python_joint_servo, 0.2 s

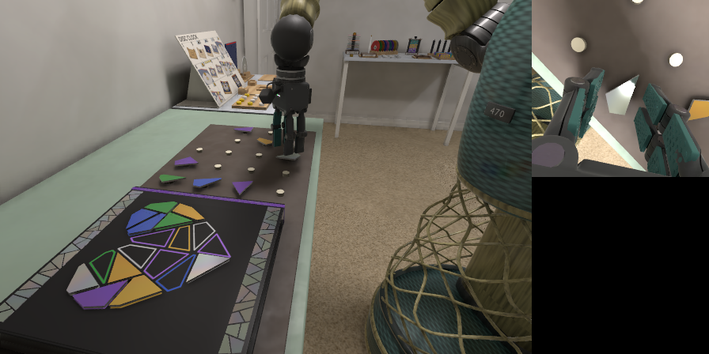R joints 140 28 30 125 -63 -45 45, 592 -153 838, 0 1 -100, 28 -96 -1, 47. Torso joints 511. Camera 743 477 1110, -13 -86 -50, -99 15 0
arm.servo_j([2.435, 0.497, 0.522, 2.185, -1.094, -0.794, 0.793])
arm.gripper.move(0.047)
torso.move(0.511)

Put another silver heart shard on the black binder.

arm.servo_j([2.404, 0.484, 0.508, 2.185, -1.131, -0.759, 0.819])
